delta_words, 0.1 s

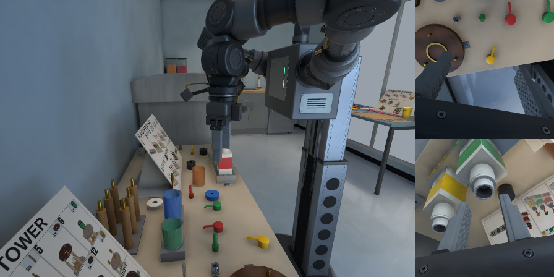R 63 270 1047, -23 97 11, -42 0 -91, 36. L 33 185 518, 0 100 0, 29 0 96, 78. Base. Camera 486, 0 29 96, 100 1 0

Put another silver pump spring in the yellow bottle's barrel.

R up 4 near 1 L right 0 B500500500
